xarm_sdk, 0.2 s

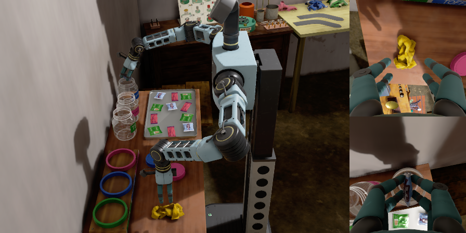R 599 -449 180, 44 -8 -89, -18 -98 0, 7, tips 19 -11 130, 19 12 130, -19 13 129, -19 -13 130. L 335 382 116, 0 0 -100, 6 -100 0, 66, tips 19 41 131, 19 -41 131, -19 -41 131, -19 41 131. Base. Camera 204 1459 1272, 6 -81 -59, -100 -3 -6
right.set_servo_cartesian([599.2, -448.8, 179.8, -179.9, -26.5, -10.7])
right.set_gripper_position(52)
right.move_thumb(18.5, -10.7, 130.4)
right.move_index(18.6, 12.4, 129.7)
right.move_middle(-18.6, 12.5, 129.5)
right.move_ring(-18.6, -12.9, 129.8)
left.set_servo_cartesian([334.7, 382.4, 115.6, -179.7, 0.0, 3.6])
left.set_gripper_position(503)
left.move_thumb(18.7, 41.2, 131.2)
left.move_index(18.6, -41.2, 131.3)
left.move_middle(-18.6, -41.1, 131.4)
left.move_ring(-18.6, 41.1, 131.4)
base.move(0.0, 0.0, 0.0)

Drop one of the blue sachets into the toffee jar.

right.set_servo_cartesian([599.8, -449.8, 166.3, -180.1, -27.0, -10.6])
right.set_gripper_position(0)
right.move_thumb(18.5, -7.4, 129.3)
right.move_index(18.6, 7.2, 127.8)
right.move_middle(-18.6, 8.4, 127.9)
right.move_ring(-18.6, -8.5, 128.5)
left.set_servo_cartesian([334.3, 382.7, 115.6, -179.7, 0.0, 3.6])
left.set_gripper_position(509)
left.move_thumb(18.7, 41.1, 131.3)
left.move_index(18.6, -41.3, 131.3)
left.move_middle(-18.6, -41.7, 131.5)
left.move_ring(-18.6, 41.2, 131.3)
base.move(0.1, -0.1, 0.0)
